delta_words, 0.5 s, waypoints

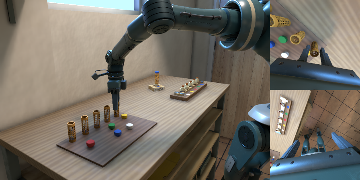R 661 16 1158, 0 100 0, 100 0 9, 110. L -82 333 860, 0 100 1, 9 -1 100, 35. Base. Camera 392, 0 29 96, 100 0 0

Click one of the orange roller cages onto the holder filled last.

R right 0 L down 4 tipaway 0 close 14 B500500500
